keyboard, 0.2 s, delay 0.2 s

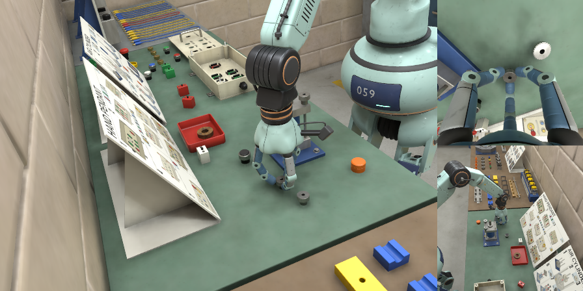R 55 522 636, 0 100 0, -69 0 -73, 22, tips 0 -19 146, 16 9 147, -17 10 147. Base. Camera 546, -8 55 83, 99 15 0

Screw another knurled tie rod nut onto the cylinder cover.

> x18 thumb 0 9 -5 index -12 -7 -7 middle 12 -6 -7
